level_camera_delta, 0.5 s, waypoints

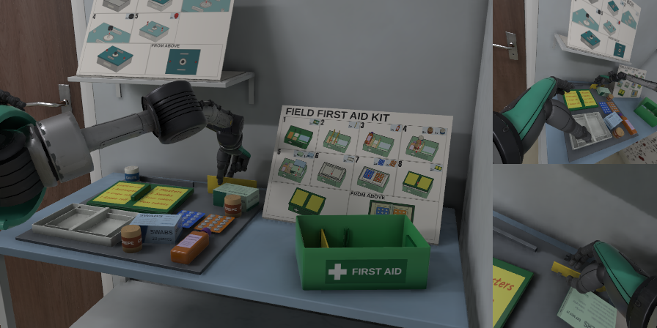R -70 448 1325, -24 97 10, 36 0 93, 20, tips 15 29 124, 24 64 125, 6 64 125, -10 41 66, -21 39 59. L -569 218 1144, 80 55 -24, -33 7 -94, 96, tips 15 12 123, 21 -106 124, 4 -106 125, -13 -107 122, -28 -104 102. Base. Camera 507, 0 29 96, 100 1 0

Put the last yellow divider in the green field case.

R500500500500500500488t500506500i500493500m500493500r500500500l500500499 L500500500
